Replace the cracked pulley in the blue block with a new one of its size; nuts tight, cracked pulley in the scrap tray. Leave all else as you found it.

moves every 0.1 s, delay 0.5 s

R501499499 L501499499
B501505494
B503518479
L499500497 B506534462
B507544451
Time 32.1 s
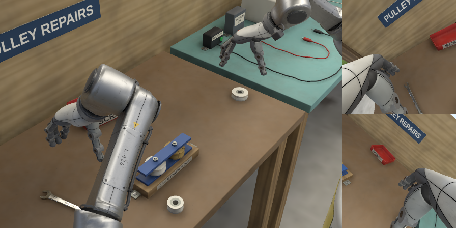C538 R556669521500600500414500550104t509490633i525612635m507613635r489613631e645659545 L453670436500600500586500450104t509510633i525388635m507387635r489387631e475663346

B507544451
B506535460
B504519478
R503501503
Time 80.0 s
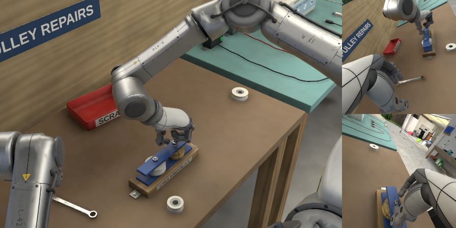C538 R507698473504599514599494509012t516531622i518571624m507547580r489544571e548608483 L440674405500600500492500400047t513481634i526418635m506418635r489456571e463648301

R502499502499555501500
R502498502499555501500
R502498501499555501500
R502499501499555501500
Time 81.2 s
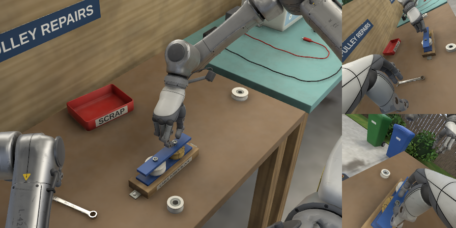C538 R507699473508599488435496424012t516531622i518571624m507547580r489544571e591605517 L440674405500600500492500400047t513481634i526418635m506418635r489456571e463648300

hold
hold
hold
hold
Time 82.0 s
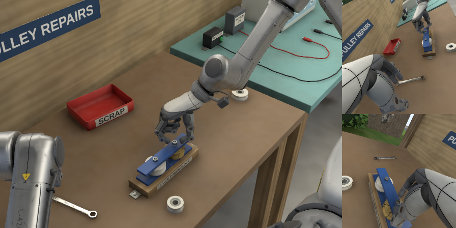C538 R507700473496599486400494492012t516531622i518571624m507547580r489544571e595597515 L440674405500600500492500400047t513481634i526418635m506418635r489456571e463648301

Rt501505500i500495500
Rt501505500i500495500
Rt500501499i500498499
Rt500504499i500496498m500500499r500500498
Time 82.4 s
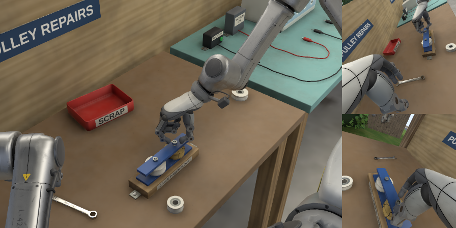C538 R507700473496599486400494492007t517534622i519568624m507547580r489544571e595597515 L440674405500600500492500400047t513481634i526418635m506418635r489456571e463648301

Rt500504499m500500496r500500497
Rt501505499i501495498r500500497
R500500500500488500500t500506498i501494497m500500497r500500497
R500500500500466500500m500500497r500500497
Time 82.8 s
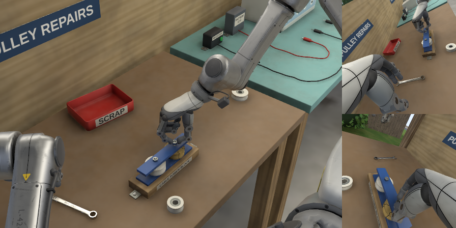C538 R507699473496599486400494492000t518539622i519563624m507547580r489544571e596597515 L440674405500600500492500400047t513481634i526418635m506418635r489456571e463648301

R499500501500450500500i501496498m500500497r500500497
R499500502500444500500t501507498i501495498m500500497r500500497
R499500501500444500500t501508497m500500497r500501497
R499500500500444500500t501508497i501494498m500500497r500501497
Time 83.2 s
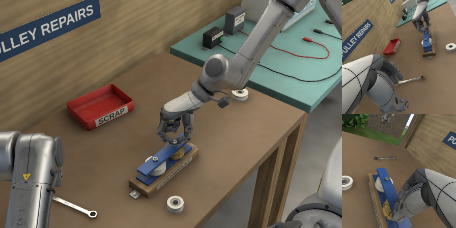C538 R507699473497599486401495486000t518539622i519562623m507547576r489544568e596597515 L440674405500600500492500400047t513481634i526418635m506418635r489456571e463648301

R499500499500444499500t501508497m500500497
R499500499500443499500t501508497m500501497r500501498
R500500499500443499500t501508497e445515467
R500500498500443500500
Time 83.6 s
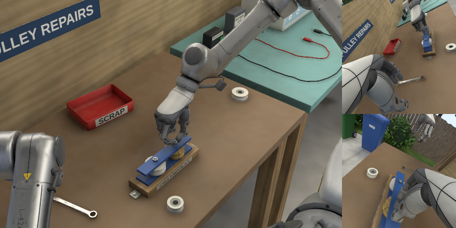C538 R507699473507599488439495421000t518539622i519562623m507547572r489544564e589607517 L440674405500600500492500400047t513481634i526418635m506418635r489456571e463648301

R500500498501444500500t501508497r500501499
R501500498501443500500
R501500498501443499500e464499460
R502500498501444499500
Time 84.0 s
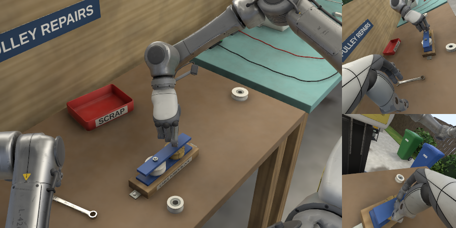C538 R507699474514599496516494401000t518539622i520562624m507548568r489545561e569614507 L440674405500600500492500400047t513481634i526418635m506418635r489456571e463648301

R502500498501444500500
R502500498501443500500e486480471
R502500498501443500500
R503500499501443500500
